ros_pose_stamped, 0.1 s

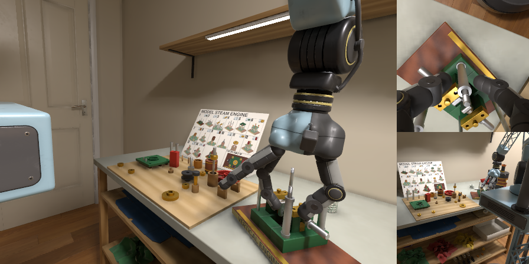R 508 -252 917, -2 7 -100, -24 97 7, 28, tips 0 -27 176, 30 124 157, 0 25 178, -30 124 157. Camera 132 -349 1096, 73 66 -15, 68 -74 5
pose: {position: {x: 0.5076, y: -0.2516, z: 0.9172}, orientation: {x: 0.119, y: -0.992, z: -0.036, w: 0.004}}
gripper: {position: 0.0281}
thumb: {thumb_x: 0.0000, thumb_y: -0.0269, thumb_z: 0.1760}
index: {index_x: 0.0303, index_y: 0.1240, index_z: 0.1574}
middle: {middle_x: 0.0000, middle_y: 0.0245, middle_z: 0.1778}
ring: {ring_x: -0.0303, ring_y: 0.1244, ring_z: 0.1573}

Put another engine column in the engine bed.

pose: {position: {x: 0.5077, y: -0.2517, z: 0.9291}, orientation: {x: 0.119, y: -0.992, z: -0.036, w: 0.004}}
gripper: {position: 0.0283}
thumb: {thumb_x: 0.0000, thumb_y: -0.0267, thumb_z: 0.1762}
middle: {middle_x: 0.0000, middle_y: 0.0251, middle_z: 0.1778}
ring: {ring_x: -0.0303, ring_y: 0.1239, ring_z: 0.1576}
